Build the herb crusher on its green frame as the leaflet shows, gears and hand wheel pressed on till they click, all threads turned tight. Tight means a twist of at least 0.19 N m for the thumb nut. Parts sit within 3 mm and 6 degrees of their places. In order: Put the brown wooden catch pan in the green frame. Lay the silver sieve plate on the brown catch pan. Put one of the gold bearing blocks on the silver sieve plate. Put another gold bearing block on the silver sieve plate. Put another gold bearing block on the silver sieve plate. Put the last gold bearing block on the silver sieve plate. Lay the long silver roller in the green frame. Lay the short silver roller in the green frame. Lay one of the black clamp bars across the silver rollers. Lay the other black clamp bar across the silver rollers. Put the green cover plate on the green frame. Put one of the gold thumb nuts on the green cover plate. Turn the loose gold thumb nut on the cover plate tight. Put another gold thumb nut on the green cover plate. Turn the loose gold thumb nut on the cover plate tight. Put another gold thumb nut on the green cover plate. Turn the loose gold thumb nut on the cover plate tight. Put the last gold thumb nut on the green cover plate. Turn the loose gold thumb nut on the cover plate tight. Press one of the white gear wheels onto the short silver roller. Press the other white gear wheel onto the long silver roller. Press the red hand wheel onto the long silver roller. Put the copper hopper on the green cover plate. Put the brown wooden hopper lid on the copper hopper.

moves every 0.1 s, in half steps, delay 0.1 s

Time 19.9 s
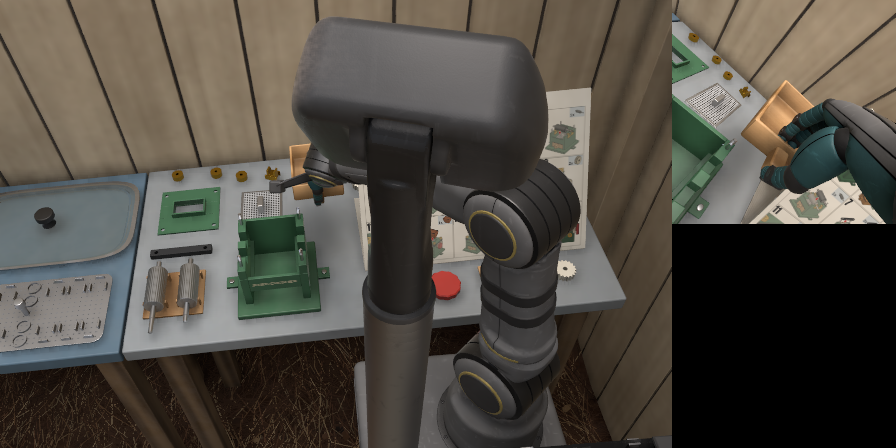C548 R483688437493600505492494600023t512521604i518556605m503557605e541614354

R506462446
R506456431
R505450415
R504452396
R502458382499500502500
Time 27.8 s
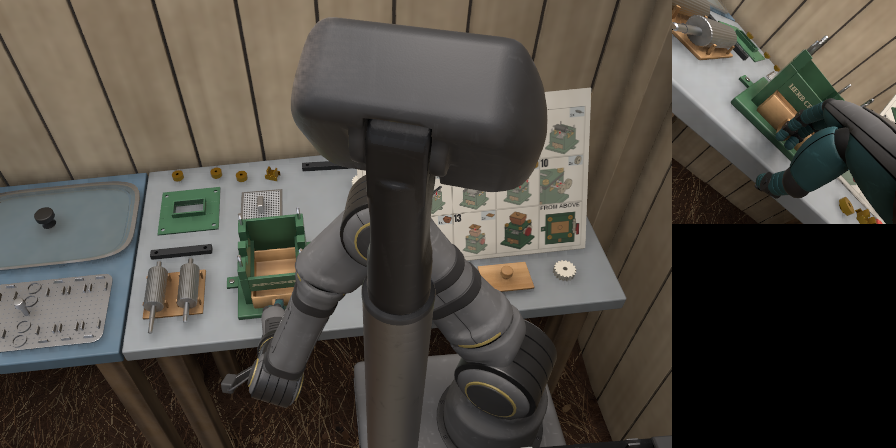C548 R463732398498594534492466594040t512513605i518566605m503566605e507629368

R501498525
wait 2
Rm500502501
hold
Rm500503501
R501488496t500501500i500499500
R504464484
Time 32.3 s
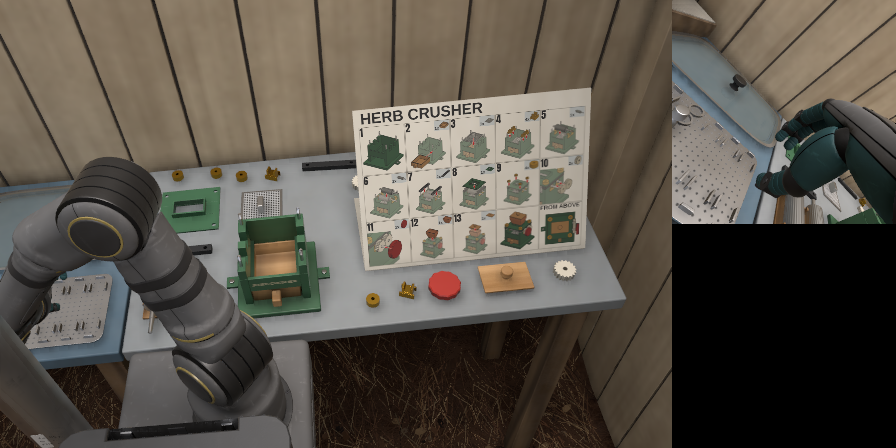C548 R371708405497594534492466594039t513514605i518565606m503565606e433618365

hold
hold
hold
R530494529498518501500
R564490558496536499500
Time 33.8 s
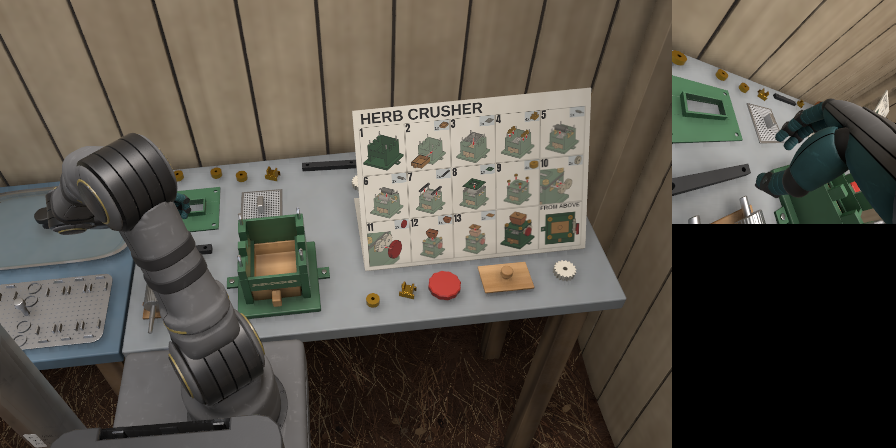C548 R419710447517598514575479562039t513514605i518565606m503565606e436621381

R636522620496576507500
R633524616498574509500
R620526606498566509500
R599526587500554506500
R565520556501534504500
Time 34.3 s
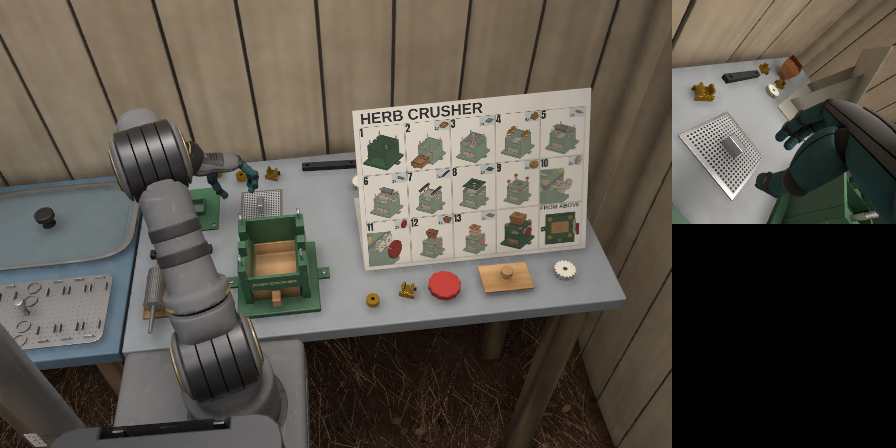C548 R446715470515599502597485516039t513514605i518565606m503565606e438634401

R533510528501518502500
hold
R502500501
hold
hold
hold
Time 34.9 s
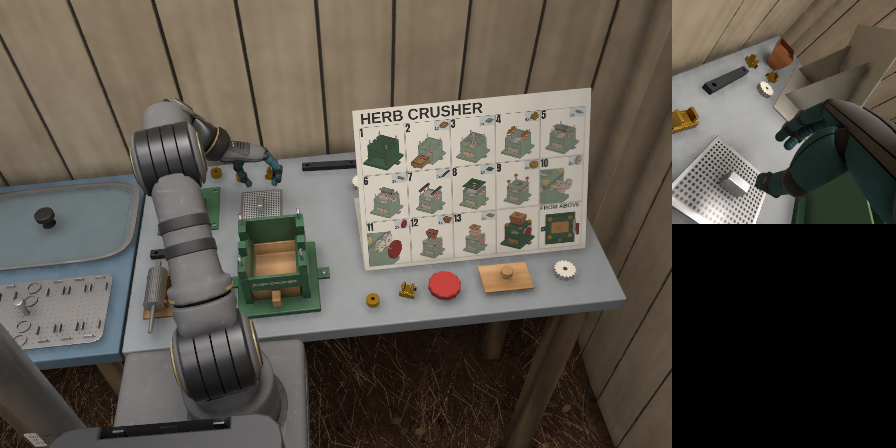C548 R452717475514599500599486505039t513514605i518565606m503565606e438638405

hold
R498498501
hold
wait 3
R494526500502498499500t500505500i500495500m500494500
R485552500
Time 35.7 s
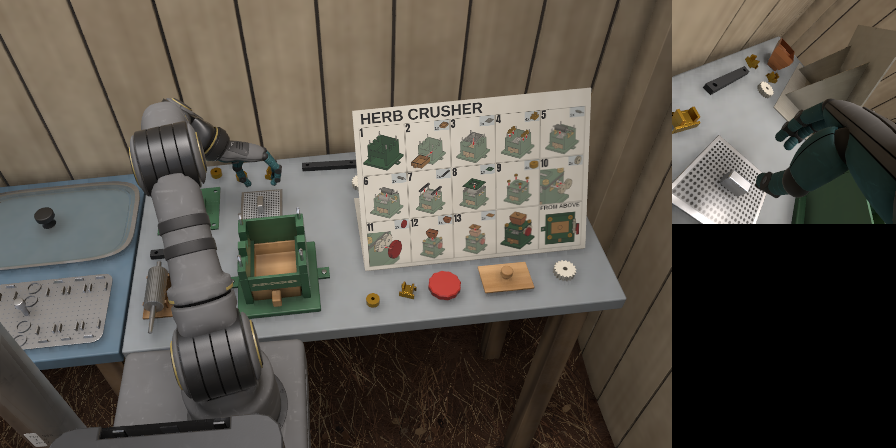C548 R451718476514599500599486505038t513514605i518564606m503564606e438638405

R484572501502498501500t500505500i500494500m500494500
R490570501501498502500t500505500i500494500m500494500
R496558499t500505500i500494500m500494500
R499544498t500505500i500494500m500494500
R500526500t500505500i500494500m500494500
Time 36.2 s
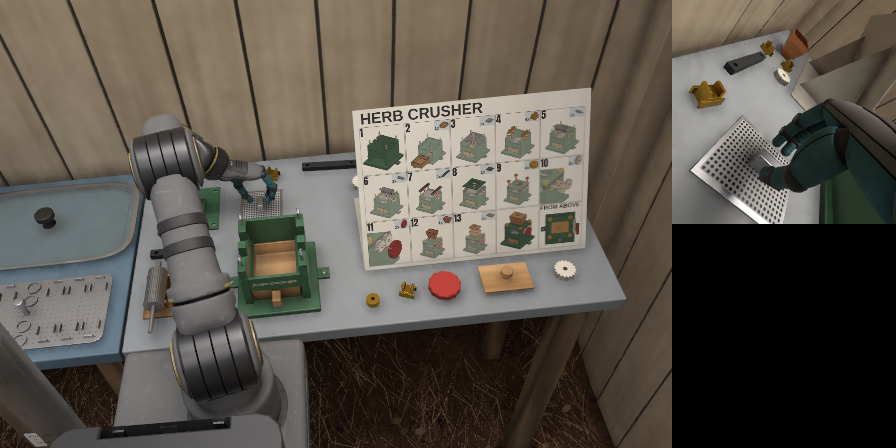C548 R449731475514599501599486506021t513522605i518555606m503554606e436644409

Rt500505500i500494500m500494500
Rt500505500i500494500m500494500
Rt500506500i500494500m500499500
Rt500506499i500493499m500500499
Rt500505499i499496499m500497499
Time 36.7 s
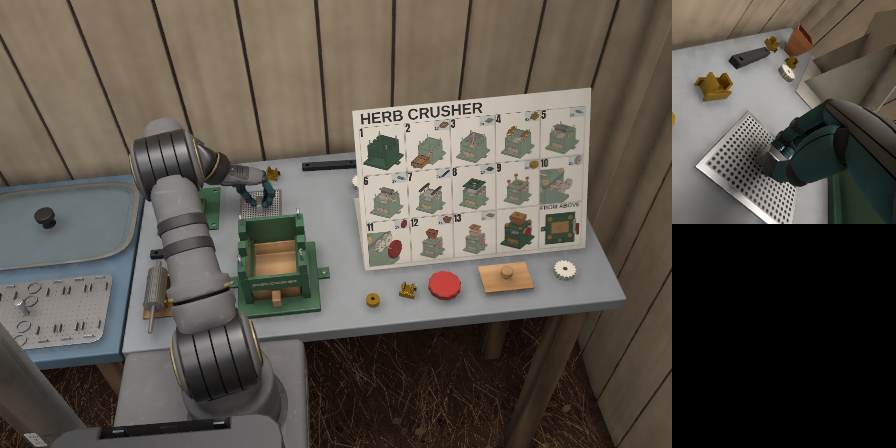C548 R449732476514599501599486506010t513527605i518549606m503550606e435644409

Rt501512496i499492496m500494498
Rt502519493i498487494m500492497
Rt502521491i499486493m500492496
Rt502521491i499485494m501492496
R503478495
R503440489m501492497e514464477
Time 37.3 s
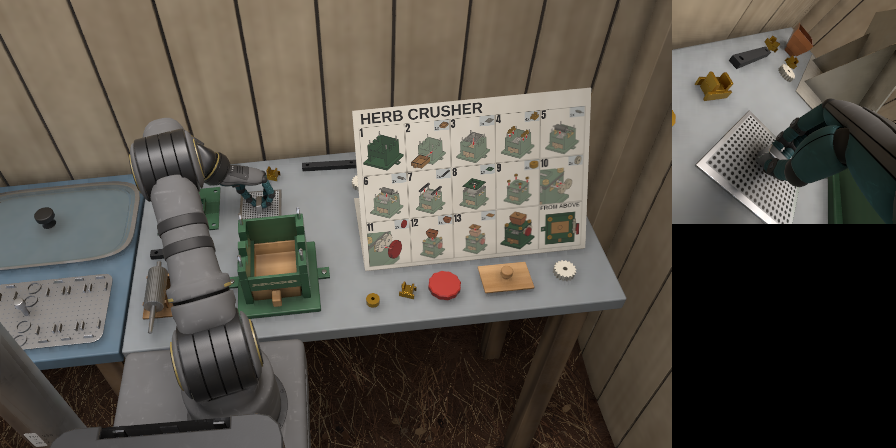C548 R449732475513599501599487506007t513529604i517547605m504548605e435644409

R506400473e522434454
R513368454500498500500e527414431
R518356434e529404410
R521354418e533408394
R524358405
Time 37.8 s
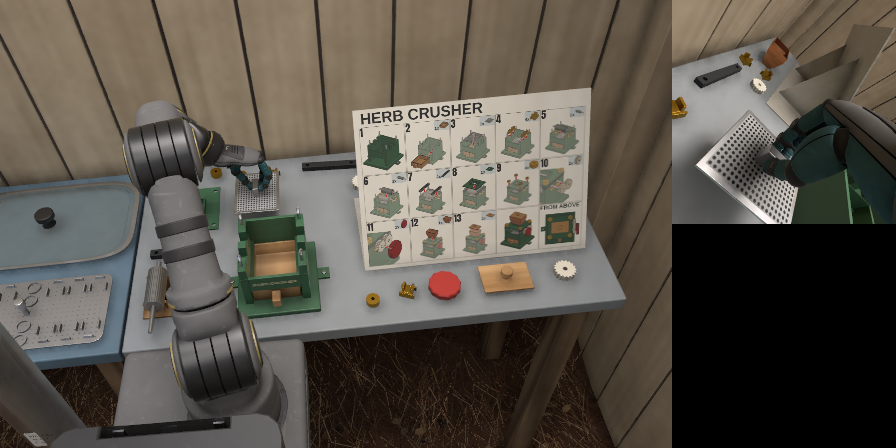C548 R451708466513599502599487507007t513528604i517547606m504548606e441628395

R525366396499500498500
R527380383
R530398370498498499500
R532448369
R529516383498498499500
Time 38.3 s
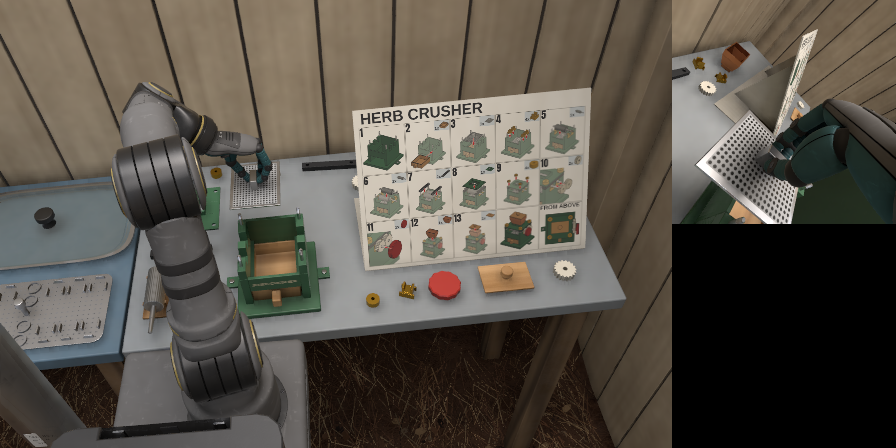C548 R456685442514599503599486508007t513528604i517547606m504548606e449615367

R523576411
R515604445
R508592472498500501500
R503556489
R501524498
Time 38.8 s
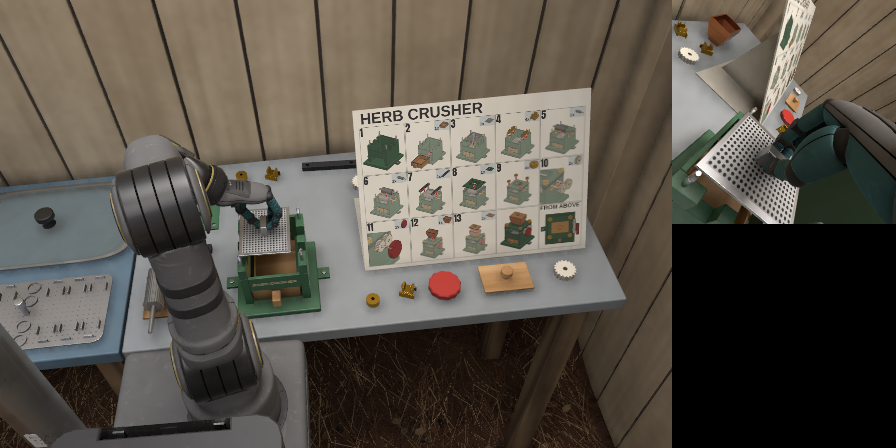C548 R459700430514599502599486509007t513529604i517549606m504549606e450615363

Rt502519493m500490495
hold
hold
R503508497500498500500
R505514494499496502500
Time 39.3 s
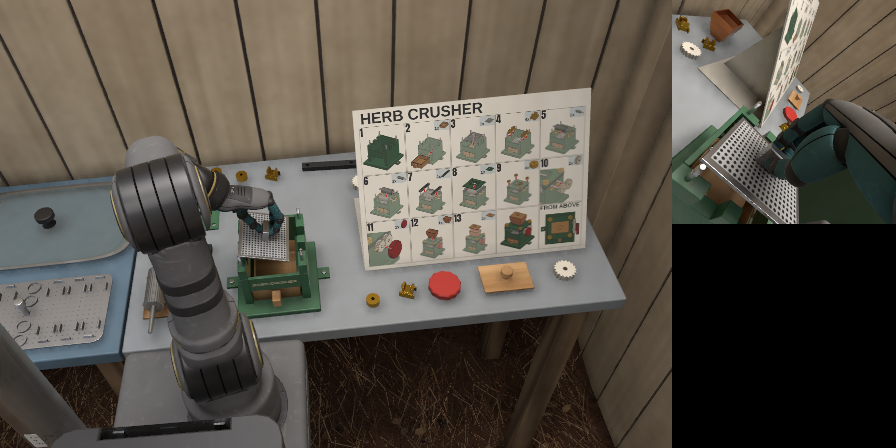C548 R459701430514599502599486509007t513530604i517549606m503549607e450615363

R505520494t501517493i499483492
R503520497
R506516500
R509512502
R507512504502500493500i503482493
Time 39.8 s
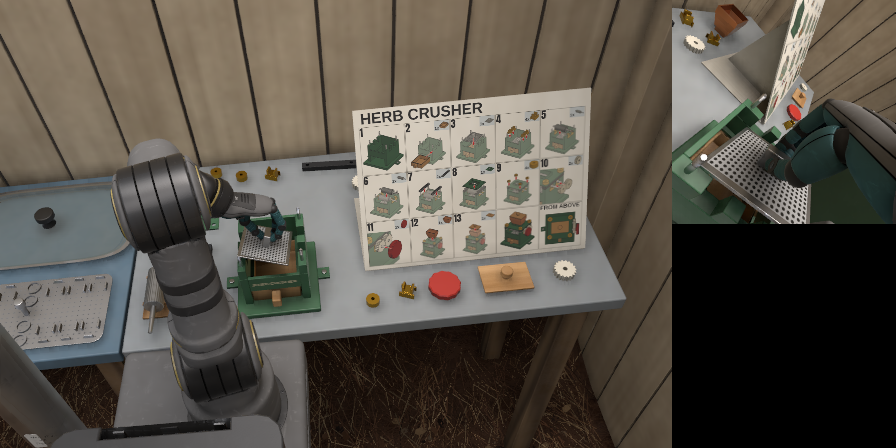C548 R460705429512599501599488511006t513530604i513549606m503548606e450615364

R502514506502500487500
R495518506502500480500
R492524507502500479500t500519493m501493496
R492532507
R495540504
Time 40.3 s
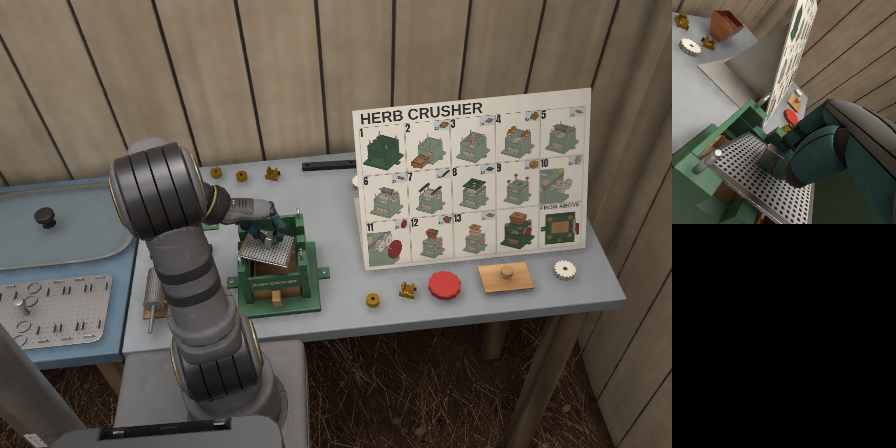C548 R460708430523597502597477511007t514530603i513551606m503548606e447616370

R496546501t497516494m501491495
R498552499
R498550499
R496538499t498514495i503479491m501487494
R498532499t503517494i504480493m501489496
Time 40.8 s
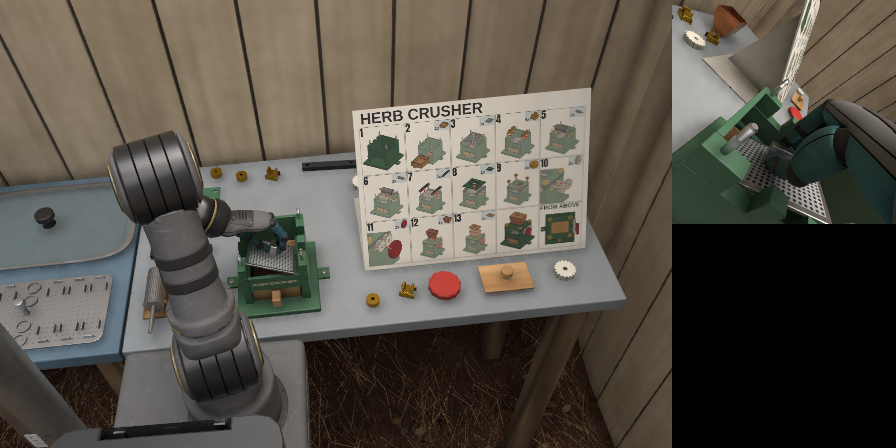C548 R460715430524597503596476510007t512533602i516554607m503551607e445618376

hold
hold
hold
hold
R504506501
R505486503
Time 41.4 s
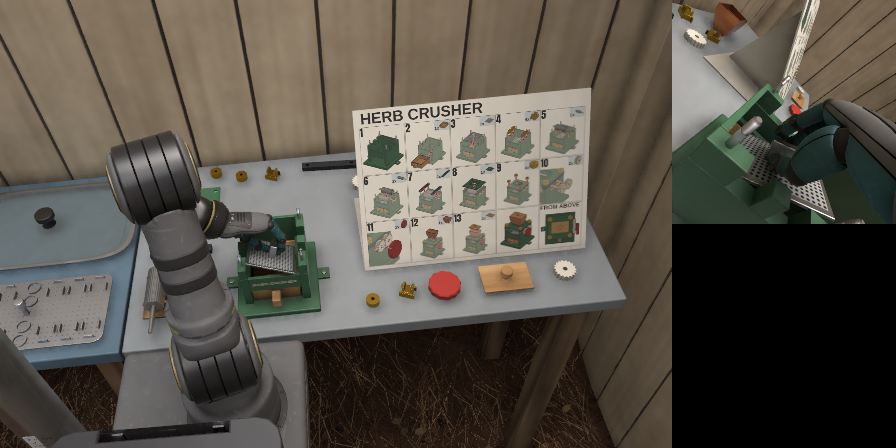C548 R459715430524597503597476510007t513535602i522557608m504553608e445618376

R503466503
R501448502
R498432501i495481493m500490495
R496432499
R496450499t501519491i496484494
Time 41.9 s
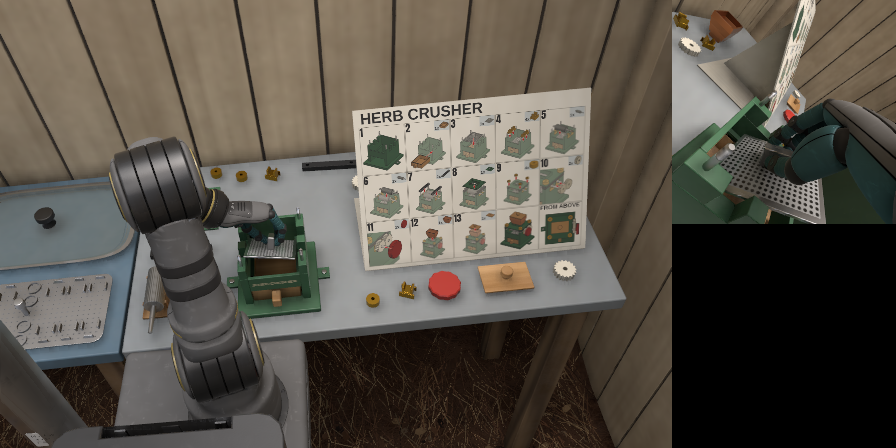C548 R460706430524597503597476511007t513530604i520550606m504549607e447616369

Rt502521490i497488495
R501490502
Rt502520492i498488496m500493497
hold
hold
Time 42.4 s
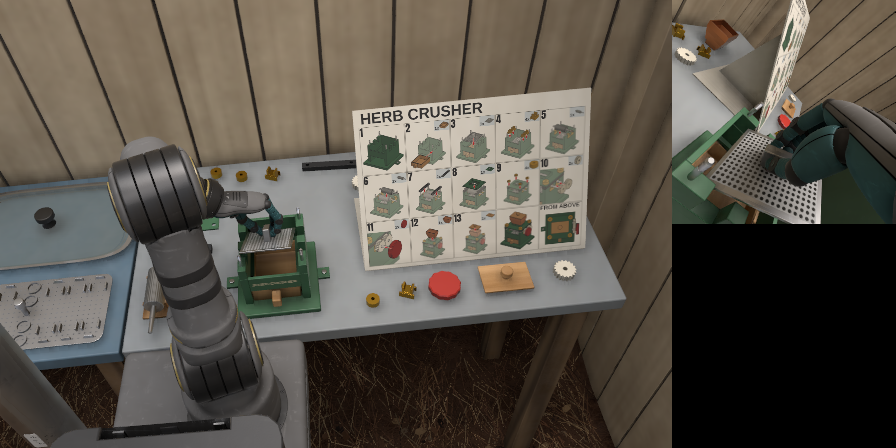C548 R459703430524597503596476511007t513530604i519550606m504549607e448615367

Rt502521491
hold
R502502501
hold
hold
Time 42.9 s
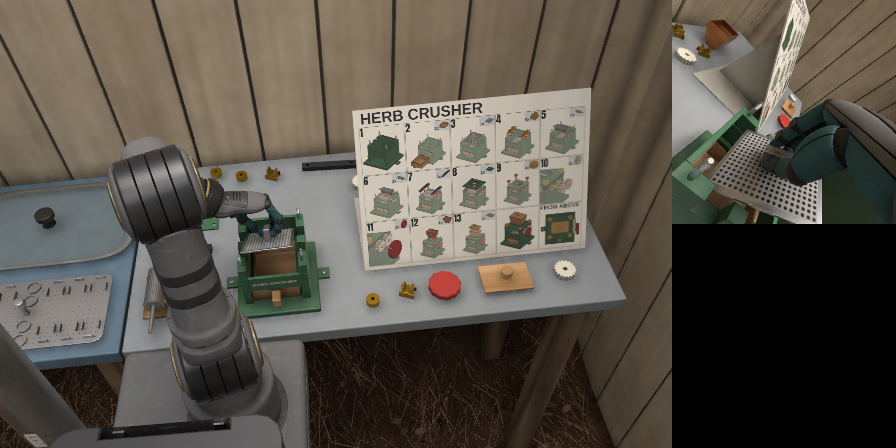C548 R460703430524597503596476511007t512531604i519550607m504550607e448615367

hold
hold
R504504505501498502500
R505512509499498504500t502522490i498489496
R505522515
R501530518
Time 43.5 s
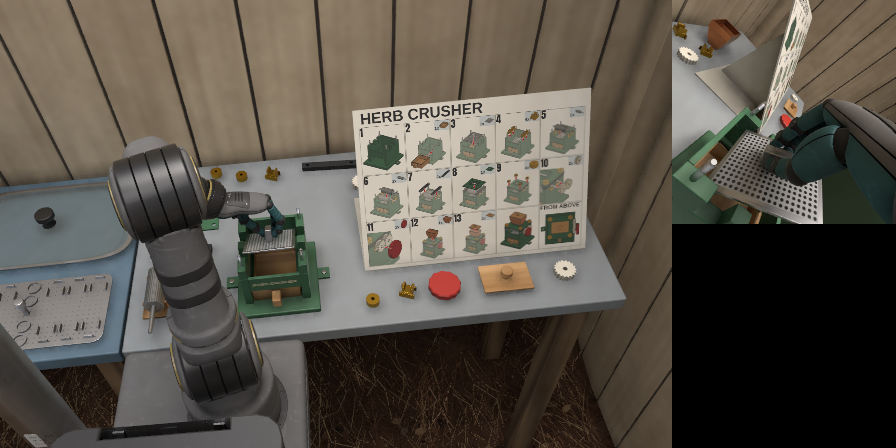C548 R460705431523597503597477512007t512531604i518550607m504550607e448616368

R501534518
R500536515
R499532511501500502500
R500526506
R501520502
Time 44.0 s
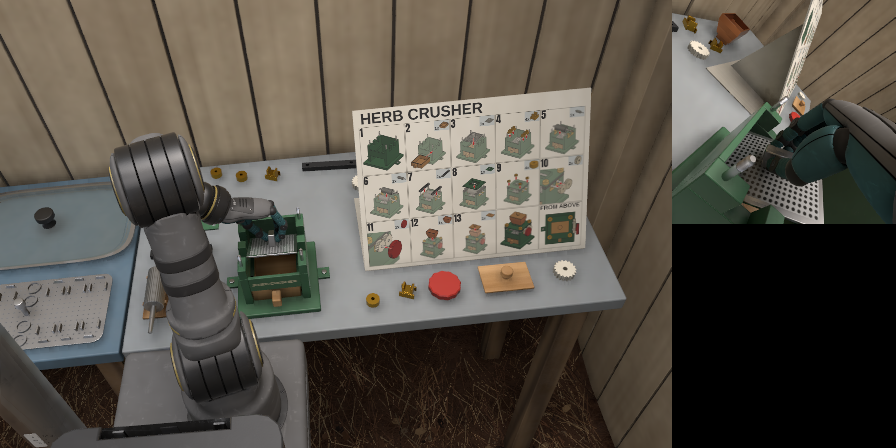C548 R460712434522598503597478512007t512531604i518550607m504550607e446617375

R501514498499500502500
R502512493499500504500
R503512491500500506500
R503514491500500506500
R503516491500500506500
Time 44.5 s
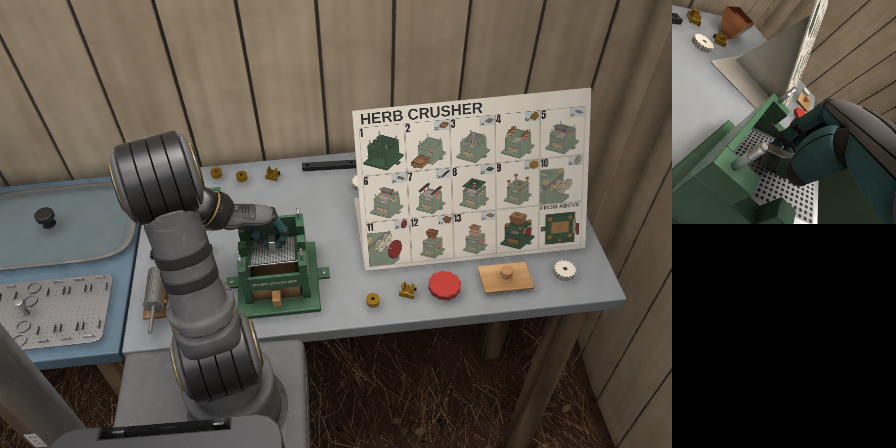C548 R460715433519598503597481512006t512532604i518550607m504550607e446618375

R502516491t501521491i499487496m499492497
R502516493499500504500
R502514493
R503512495
R503508497
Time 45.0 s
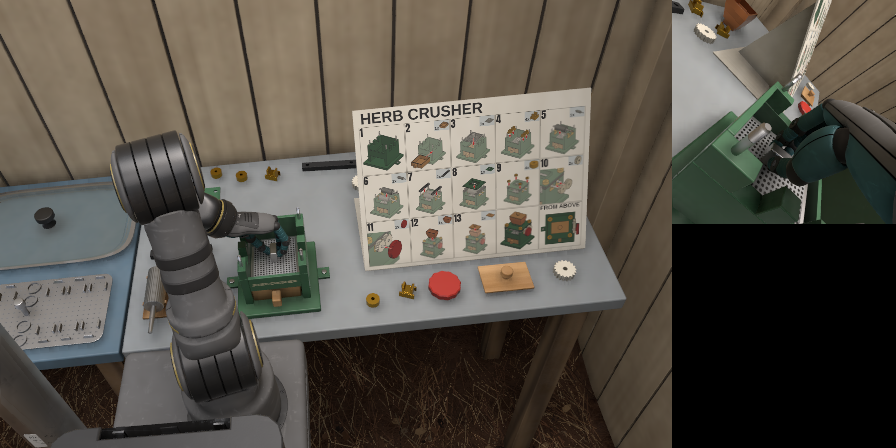C548 R460718431517599503598483512006t511532603i518551607m502551608e446618376

R502506499
R502504499
hold
hold
hold
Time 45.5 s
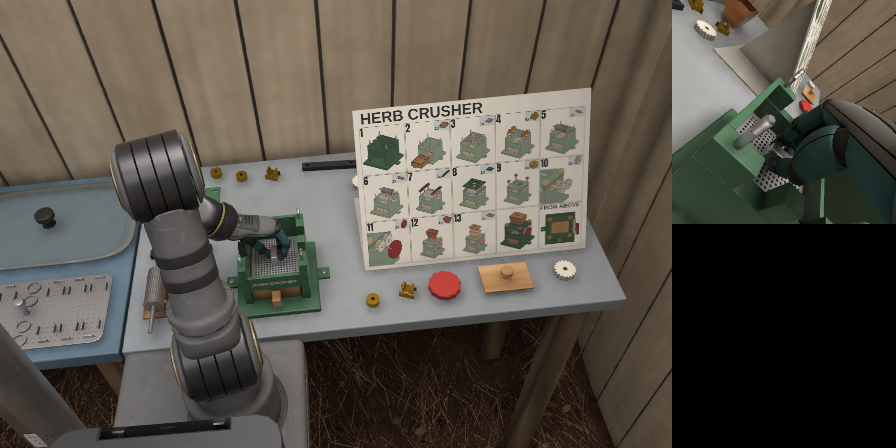C548 R460719431517599503598483512006t511532603i518551607m502551608e445618376

Rt501510496i500493498m501496499
R502502501t500499500i500499500m500499500
Ri500501500m500501500
R501494502t500499500i500502500m500502499
R500470500t500499500i500502500m500503500
R501440502t500498500i500503500m500503500
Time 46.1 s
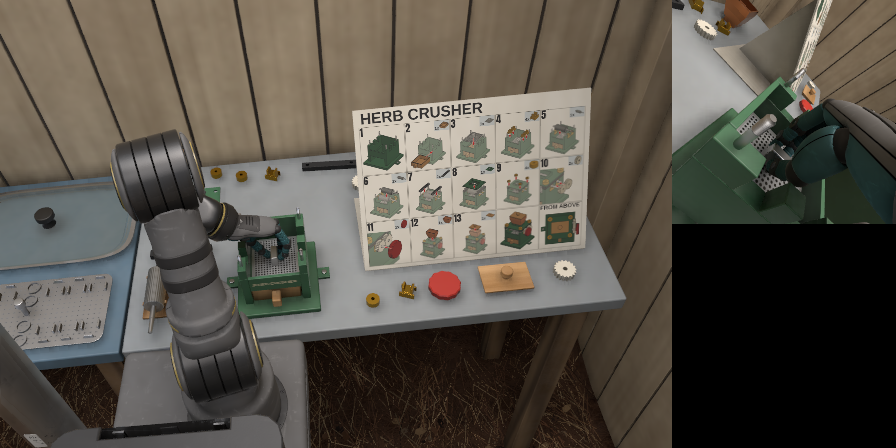C548 R460719431517599502598483512011t511530604i518553607m502553608e446618376

R502412506500498500500t501491500i499507499m500507499
R500402508500496500500t501492500i499505498m501504498
R500426508t501495501i500502499m501502498
R499458504i500499499
R501486504t501500500m501499499
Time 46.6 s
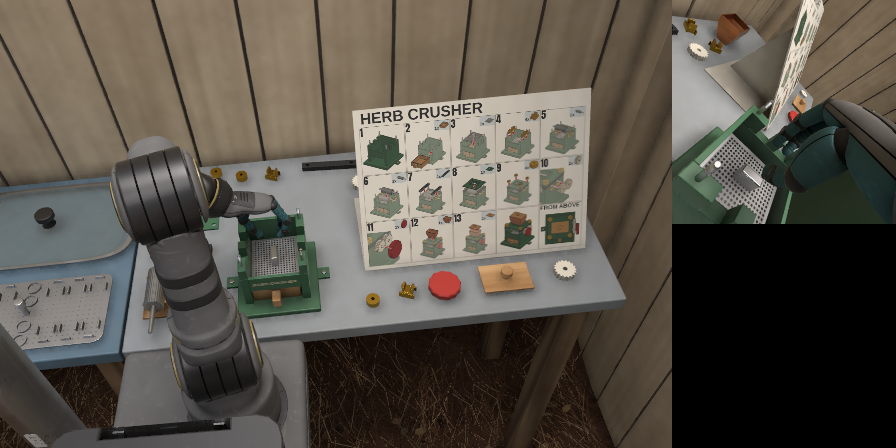C548 R460703432516599503598483513023t512522604i518558606m503558606e449615365

Rt501500500
hold
hold
R496484549499476504500t500494500i500506500m500505500
R492472597498454507500t500488500i500511500m500511500
R488474639497434509500t500488500i500512500m500511500
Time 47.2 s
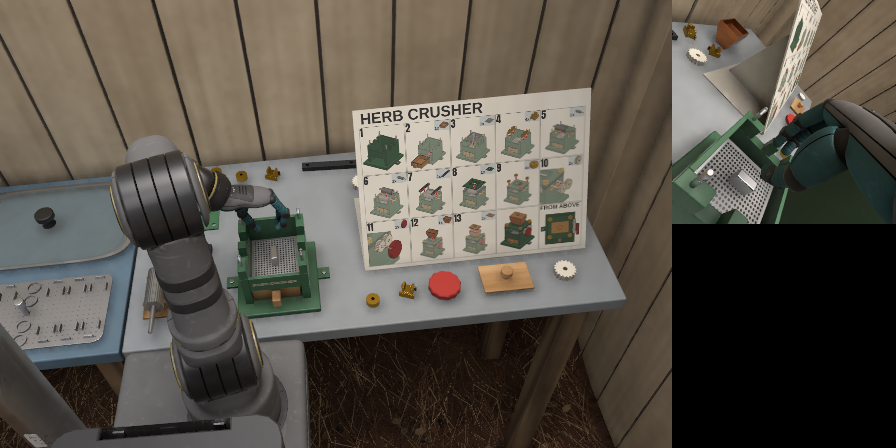C548 R460701435515599503597484519027t512520604i518559605m504559605e449615365

R486492655495426510500m500508500
R484510662495422510500
R485524663495422510500i500501500
R484536662497422509500
R485546659496424507500
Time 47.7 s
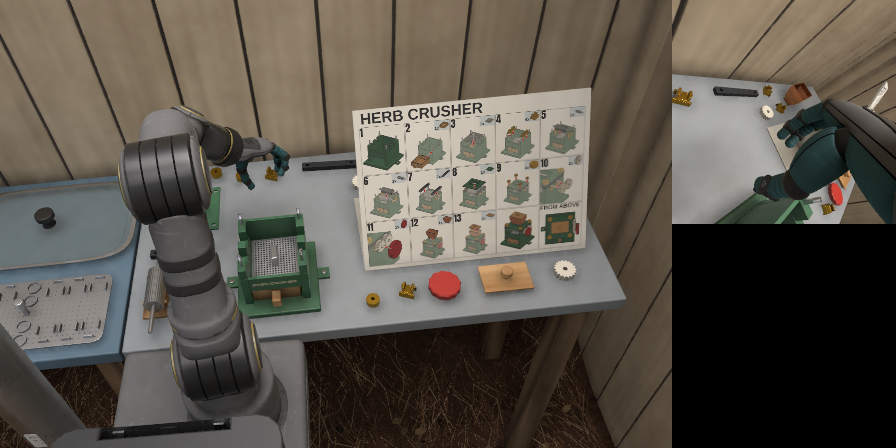C548 R456701466506600504576493565047t512510604i518569605m504569605e448619380

R486558653496426507500
R487570644493432506500
R492578617495444506500
R495578587497458505500
R497558551
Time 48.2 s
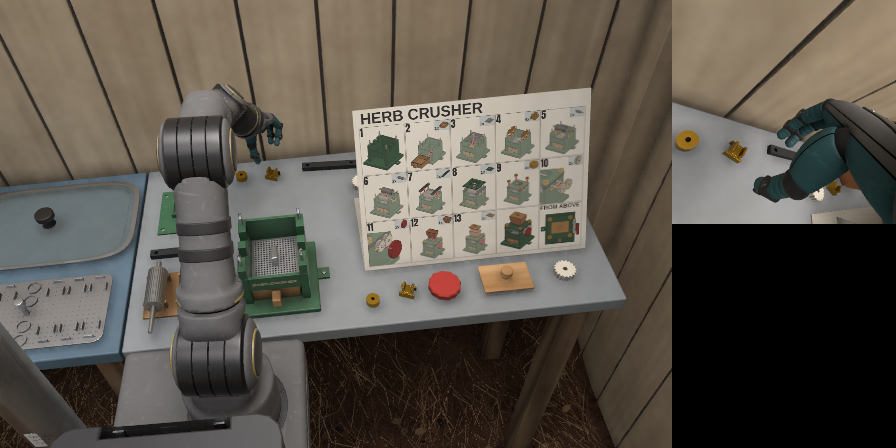C548 R453714495501600499539500592047t512510604i518569605m504569605e453633402

hold
R498512507502496501500
hold
hold
hold
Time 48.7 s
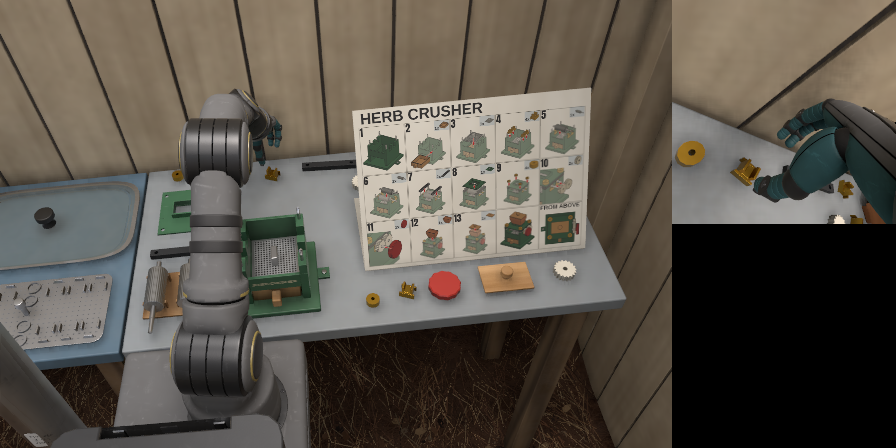C548 R453720499500600500531500595047t512510604i518569605m504569605e454636405

hold
hold
R500498500
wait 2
R501524498t500506500i500495500m500495500
R501550498
R501570496i500495500m500495500
R499570498499500498500t500504500i500495500m500495500
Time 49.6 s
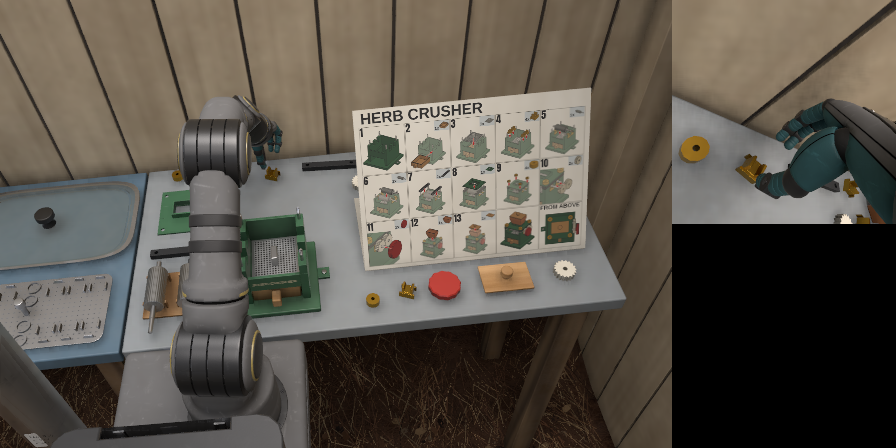C548 R453726499500600500531500595038t513514604i518565605m504565605e453638407

R499558498t500504500i500495500m500495500
R502544499t500504500i500495500m500495500
R502526499t500504500i500495500m500495500
Rt500504500i500495500m500495500
Rt500504500i500495500m500495500
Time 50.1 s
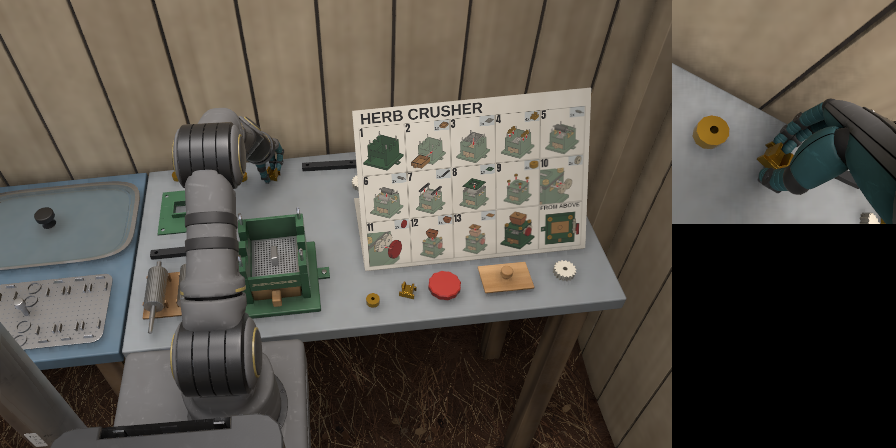C548 R453735499501600500531500595025t513520605i517557605m504557605e450642410

Rt500504500i500494500m500495500
Rt500505500i500494500m500495500
Rt500505500i500494500m500495500
Rt500503499i500498499m500499499
Rt501508498i500495498m500498499
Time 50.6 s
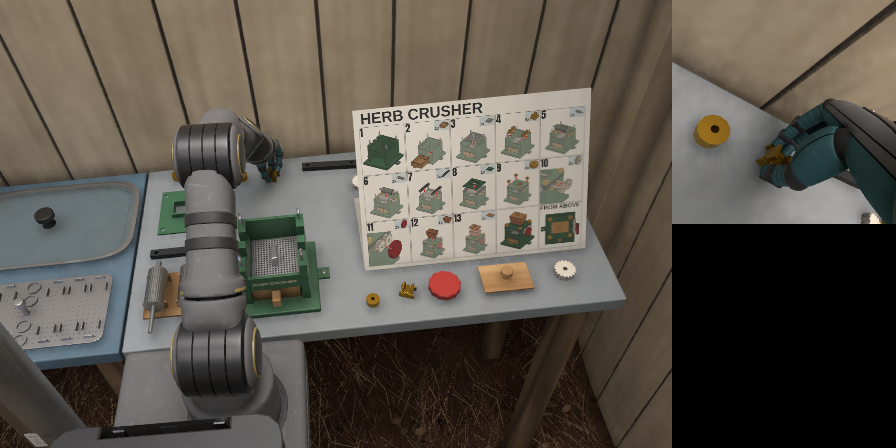C548 R453735499501600500531500595018t513522605i518552606m504553605e450642410

Rt501513496i500492497m500497498
Rt501514496i500491497
R505480488500506500500t501515496i499490497m500495498e507484489
R514450469500516500500t501514496i499490497e505458467
R525418438501530502500e496430439
R534398406501546502500e486412412
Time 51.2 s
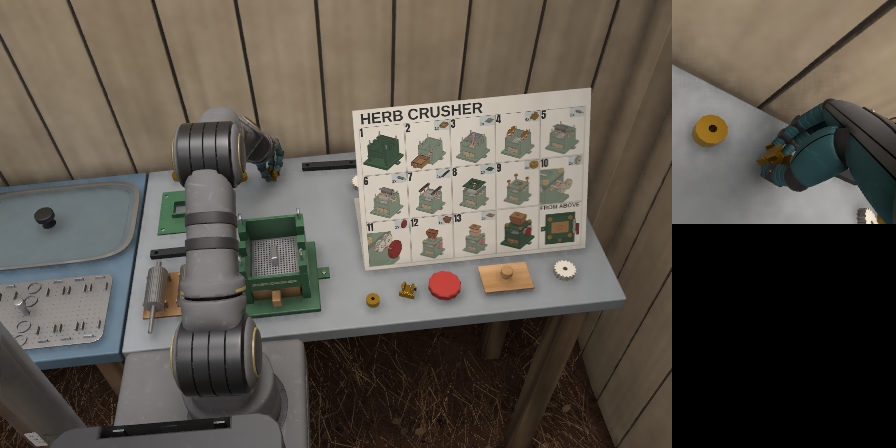C548 R454729495501600500538500592016t513523604i517552606m503553605e451636405

R537390382498558501500
R539390367498566501500
R537396359498570501500
R533402354498574501500
R525408348498576501500
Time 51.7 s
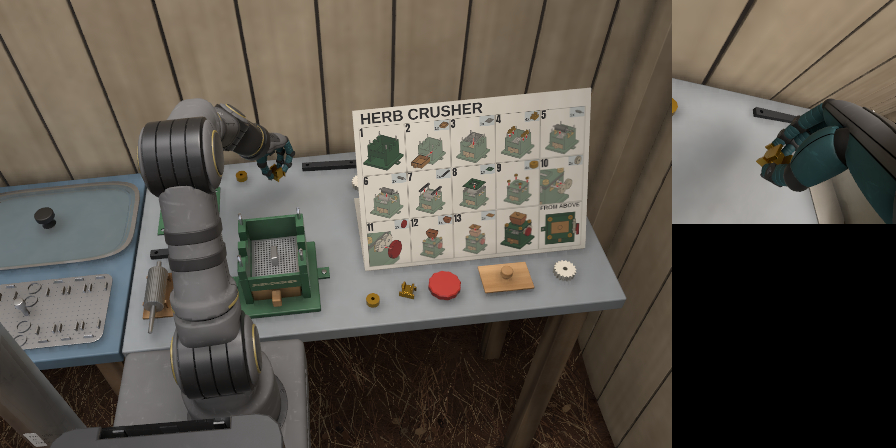C548 R461709472500600501570500571016t513523604i517552606m503553605e449619382

R513416343496580501500
R487440345496580501500
R454474353496576501500
R427512382496564499500
R414542424496544499500
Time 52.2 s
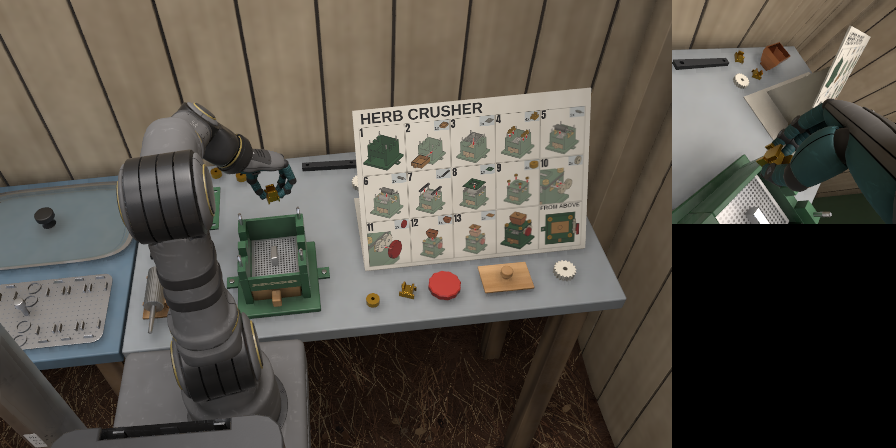C548 R459696441499600501597501525016t513523604i518552606m503553605e451615363

R426550462
R452536487
hold
R496504499500502500500
hold
